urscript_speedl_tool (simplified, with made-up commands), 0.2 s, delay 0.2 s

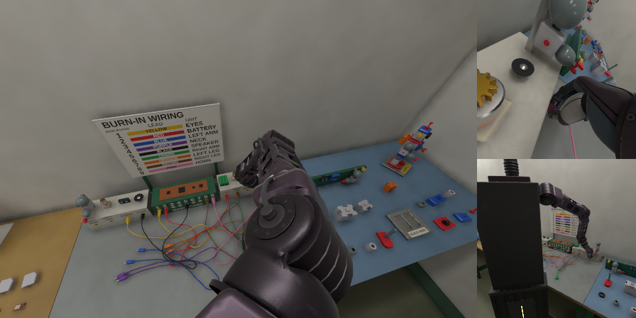R 101 741 489, -7 100 6, 99 6 11, 6, tips 12 31 104, 20 49 105, 5 51 104, -8 36 47, -18 35 43. Base. Head -60 46. Camera 793, 0 72 69, 100 0 0

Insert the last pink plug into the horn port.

speedl(in_tool([-0.002, 0.001, 0.000, 0.00, 0.00, 0.00]), a=5)
rq_move(255)
set_thumb([0.012, 0.073, -0.055])
set_index([-0.008, -0.043, -0.025])
set_middle([-0.004, -0.036, -0.020])
set_ring([0.000, 0.000, 0.000])
set_little([0.000, 0.000, 0.000])
set_base([0.000, 0.000, 0.00])
set_head([0.00, 0.00])
